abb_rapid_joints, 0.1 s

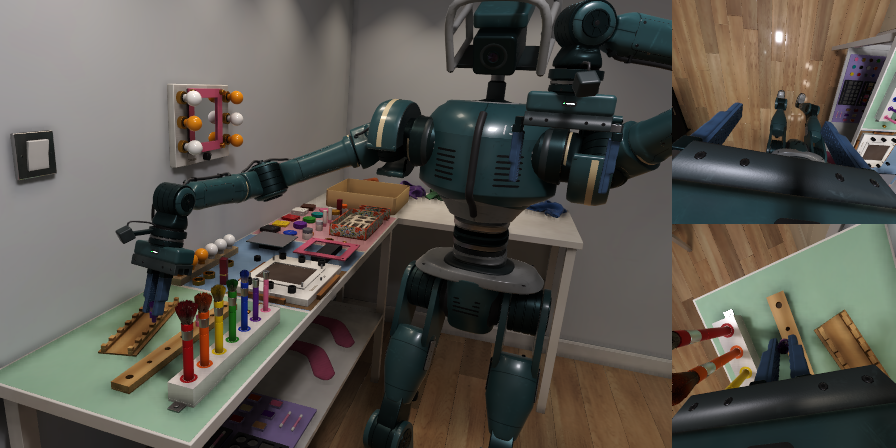R joints 46 55 -39 71 63 -75 3, 559 -472 126, 31 1 -95, 2 -100 -1, 14. L joints 133 43 -102 107 -56 98 -117, 379 173 438, 0 0 -100, 0 -100 0, 110. Torso joints 459. Base. Camera 1166 226 556, -85 -45 -27, -48 88 5
T_ROB_R: MoveAbsJ [45.6,55.4,-38.6,71.0,63.4,-75.4,3.0], vmax, fine, tool0;
T_ROB_R: g_MoveTo 13.8;
T_ROB_L: MoveAbsJ [132.7,43.3,-102.5,106.9,-55.7,98.0,-117.3], vmax, fine, tool0;
T_ROB_L: g_MoveTo 110.0;
Set_torso [459.3];
Set_base [0.0,0.0,0.0];

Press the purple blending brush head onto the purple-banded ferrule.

T_ROB_R: MoveAbsJ [39.0,64.3,-35.2,84.2,70.4,-75.9,0.2], vmax, fine, tool0;
T_ROB_R: g_MoveTo 0.0;
T_ROB_L: MoveAbsJ [132.7,43.4,-102.5,107.0,-55.7,98.0,-117.3], vmax, fine, tool0;
Set_base [-0.1,0.0,0.0];
